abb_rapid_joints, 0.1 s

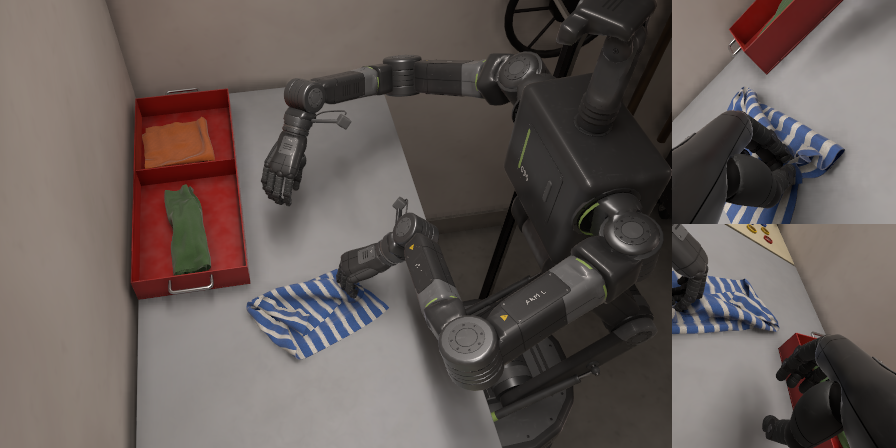R joints 54 46 -41 90 85 -68 -29, 540 -214 118, 8 12 -99, 55 82 14, 40, tips 15 19 124, 21 74 126, 4 75 126, -13 75 122, -28 76 109. L joints 79 21 -101 112 32 -78 91, 435 -11 21, 6 -1 -100, -98 18 -6, 0, tips 18 -49 120, 20 -61 126, 5 -53 124, -13 -50 122, -28 -52 109. Torso joints 312. Base. Camera 647 752 1234, -13 -60 -79, -98 21 0
T_ROB_R: MoveAbsJ [54.4,46.5,-41.1,89.8,84.9,-68.0,-28.5], vmax, fine, tool0;
T_ROB_R: g_MoveTo 40.1;
T_ROB_R: Set_thumb [15.1,19.3,124.2];
T_ROB_R: Set_index [21.4,74.3,125.6];
T_ROB_R: Set_middle [4.4,74.6,125.8];
T_ROB_R: Set_ring [-12.6,74.6,121.6];
T_ROB_R: Set_little [-27.6,76.4,109.1];
T_ROB_L: MoveAbsJ [78.8,21.2,-101.4,111.9,31.7,-77.9,91.4], vmax, fine, tool0;
T_ROB_L: g_MoveTo 0.0;
T_ROB_L: Set_thumb [17.8,-48.5,120.3];
T_ROB_L: Set_index [20.0,-61.2,126.4];
T_ROB_L: Set_middle [4.6,-53.3,124.3];
T_ROB_L: Set_ring [-12.6,-49.6,121.5];
T_ROB_L: Set_little [-28.0,-52.3,109.5];
Set_torso [311.8];
Set_base [0.0,0.0,0.0];

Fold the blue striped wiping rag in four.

T_ROB_R: Set_thumb [15.1,19.0,124.2];
T_ROB_R: Set_index [21.2,74.9,125.7];
T_ROB_R: Set_little [-27.3,76.6,109.6];
T_ROB_L: MoveAbsJ [78.8,21.3,-101.4,112.3,31.5,-78.0,91.6], vmax, fine, tool0;
T_ROB_L: Set_thumb [19.7,-70.0,107.3];
T_ROB_L: Set_index [19.9,-38.0,116.4];
T_ROB_L: Set_middle [4.8,-47.2,120.6];
T_ROB_L: Set_ring [-12.6,-53.1,122.0];
T_ROB_L: Set_little [-28.5,-54.8,109.5];
Set_base [0.1,0.0,0.0];
